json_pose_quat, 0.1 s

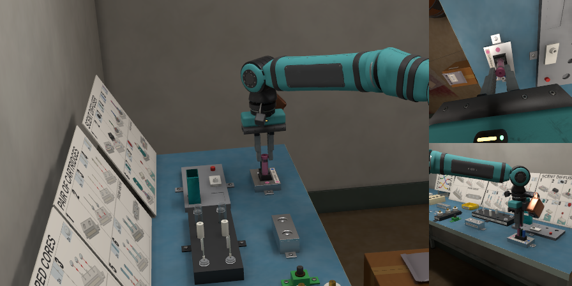R 688 -482 86, 0 0 -100, 97 23 0, 20. Camera 541 1270 818, 15 -92 -37, -99 -13 -6
{"arm": {"position": [0.688, -0.482, 0.086], "rotation": [0.001, -0.622, -0.783, 0.001], "gripper": 0.020}}

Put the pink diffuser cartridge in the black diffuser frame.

{"arm": {"position": [0.688, -0.482, 0.085], "gripper": 0.044}}
